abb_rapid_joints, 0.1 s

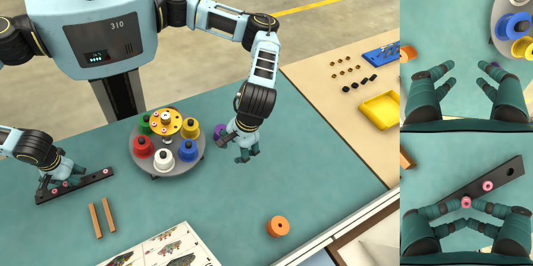R joints 83 76 -107 133 -107 74 -1, 336 -260 27, 0 0 -100, -50 -87 0, 13, tips 19 -15 109, 19 15 109, -19 7 108, -19 -7 108. L joints 89 46 -81 89 -91 98 -127, 522 227 179, 0 0 -100, -98 -18 0, 40, tips 19 28 131, 19 -29 131, -19 -28 131, -19 28 131. Torso joints 729. Base. Camera 751 -51 783, -45 29 -84, 44 89 7
T_ROB_R: MoveAbsJ [83.2,75.8,-106.7,132.5,-107.5,74.4,-0.6], vmax, fine, tool0;
T_ROB_R: g_MoveTo 13.0;
T_ROB_R: Set_thumb [18.7,-14.6,108.6];
T_ROB_R: Set_index [18.6,14.6,108.8];
T_ROB_R: Set_middle [-18.6,7.2,108.1];
T_ROB_R: Set_ring [-18.6,-6.9,108.1];
T_ROB_L: MoveAbsJ [88.7,45.9,-80.7,89.3,-90.8,98.2,-126.7], vmax, fine, tool0;
T_ROB_L: g_MoveTo 40.1;
T_ROB_L: Set_thumb [18.6,27.7,130.8];
T_ROB_L: Set_index [18.6,-28.6,130.9];
T_ROB_L: Set_middle [-18.6,-27.7,130.9];
T_ROB_L: Set_ring [-18.6,27.7,130.7];
Set_torso [729.4];
Set_base [0.0,0.0,0.0];

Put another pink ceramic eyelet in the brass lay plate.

T_ROB_R: MoveAbsJ [85.3,74.7,-107.6,133.5,-106.7,75.1,1.2], vmax, fine, tool0;
T_ROB_R: g_MoveTo 10.7;
T_ROB_R: Set_thumb [18.7,-13.7,108.2];
T_ROB_R: Set_index [18.6,13.2,108.2];
T_ROB_R: Set_middle [-18.6,6.1,107.4];
T_ROB_R: Set_ring [-18.6,-5.8,107.4];
T_ROB_L: g_MoveTo 39.9;
T_ROB_L: Set_index [18.6,-28.3,130.9];
T_ROB_L: Set_middle [-18.6,-28.4,130.7];
T_ROB_L: Set_ring [-18.6,28.1,130.8];
Set_base [-0.1,-0.1,0.0];
